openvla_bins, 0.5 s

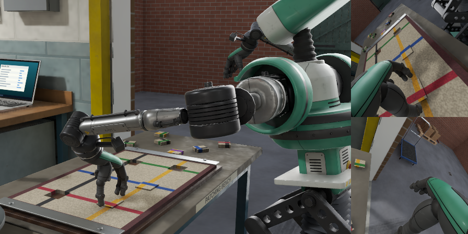R 249 -169 1721, -2 98 22, -50 -20 84, 96, tips 15 -12 123, 21 106 124, 4 106 125, -13 107 122, -28 104 102. L -164 200 1035, -2 98 21, -46 18 -87, 63, tips 15 -7 124, 24 -85 126, 7 -84 125, -10 -41 66, -21 -39 59. Base. Camera 1248, 2 -98 -20

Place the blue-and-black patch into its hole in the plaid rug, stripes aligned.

128 128 128 128 128 128 255 128 128 128 128 128 128 128 128 128 128 128 128 128 128 128 128 121 127 128 128 128 163 128 128 128 128 128 128 128 128 128 128 128 128 128 128 128 128 128 128
